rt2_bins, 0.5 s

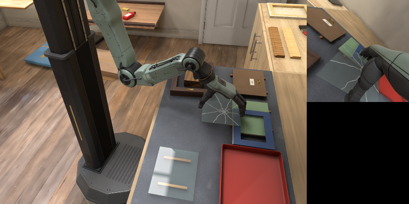R 616 -40 69, 3 -7 -100, 98 22 1, 115, tips 19 -26 140, 28 136 143, 6 134 145, -16 135 141. Base. Camera 691 -870 831, -31 68 -67, 92 38 -4

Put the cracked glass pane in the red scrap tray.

0 180 50 126 125 127 123 0 128 128 128 128 128 128 128 128 128 128 128 128 128 128 128
